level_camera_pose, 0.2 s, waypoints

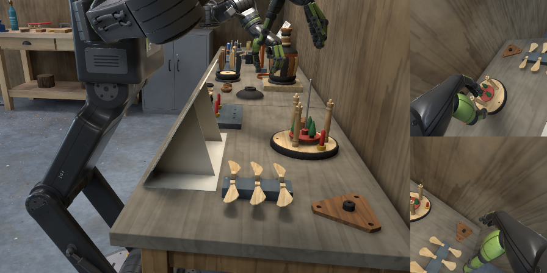R 179 88 788, 0 100 0, 99 0 -12, 96, tips 15 -12 123, 21 106 124, 4 106 125, -13 107 122, -28 104 102. L 195 215 1152, 1 100 -7, -83 5 56, 34, tips 14 -23 125, 24 -71 125, 6 -72 125, -10 -40 66, -21 -39 59. Base. Camera 464, 0 36 93, 100 -1 0
R545522447500600500599500488096t500500500i500500500m500500500r500500500l500500500 L549554538501600493417505556034t500500500i500500500m500500500r500500500l500500500 B500500500

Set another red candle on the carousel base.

L540555548499600494425503566034
